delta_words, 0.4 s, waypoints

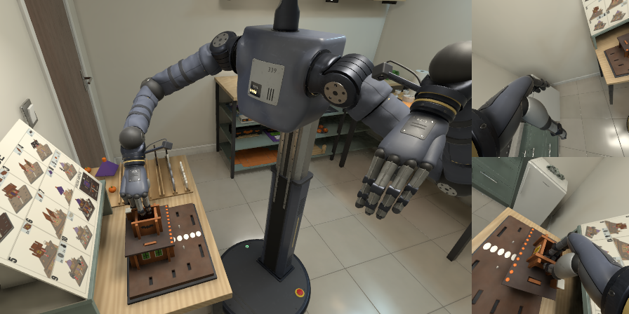R -258 577 596, 4 100 -5, 22 -5 -97, 2, tips 15 37 124, 23 53 126, 7 55 125, -10 43 55, -22 42 51. L 258 284 358, 0 100 0, 74 0 68, 96, tips 15 12 123, 21 -106 124, 4 -106 125, -13 -107 122, -28 -104 102. Base. Camera 731, 2 54 84, 100 -3 0

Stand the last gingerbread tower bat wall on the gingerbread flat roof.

R down 4 close 2t503511497i499494498m499496498r500500500l500500500 L right 0 B500500500
